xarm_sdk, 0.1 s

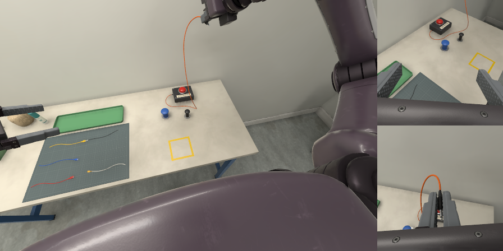R 608 -216 454, 79 19 -58, 23 -97 0, 7. L 443 307 321, 46 -73 -50, -85 -53 0, 110. Camera 121 -18 638, 51 -15 -84, -27 -96 0
right.set_servo_cartesian([607.7, -216.2, 453.6, 179.7, -54.3, 13.8])
right.set_gripper_position(57)
left.set_servo_cartesian([443.5, 307.3, 321.3, -179.9, -59.9, -58.2])
left.set_gripper_position(850)

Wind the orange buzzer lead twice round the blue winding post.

right.set_servo_cartesian([611.5, -224.3, 496.4, 179.9, -54.8, 9.0])
right.set_gripper_position(3)
left.set_servo_cartesian([443.4, 307.4, 321.4, -180.0, -59.9, -58.1])
